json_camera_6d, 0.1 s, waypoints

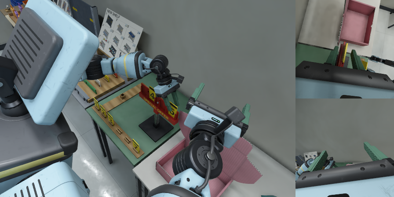R 191 0 503, 48 -58 65, 86 45 -24, 110. L 119 35 923, 33 87 36, -75 48 -46, 38. Base. Camera 974, 1 -69 -73
{"right": {"position": [0.191, 0.000, 0.503], "rotation": [0.156, -0.677, -0.719, 0.861, 0.450, -0.237], "gripper": 0.110}, "left": {"position": [0.119, 0.035, 0.923], "rotation": [0.576, 0.118, -0.809, -0.747, 0.478, -0.463], "gripper": 0.038}, "base": [0.000, 0.000, 0.000]}

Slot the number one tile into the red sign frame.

{"right": {"position": [0.191, 0.000, 0.503], "rotation": [0.159, -0.679, -0.717, 0.860, 0.452, -0.237], "gripper": 0.110}, "left": {"position": [0.119, 0.014, 0.902], "rotation": [0.570, 0.120, -0.813, -0.751, 0.477, -0.456], "gripper": 0.038}, "base": [0.000, 0.000, 0.000]}
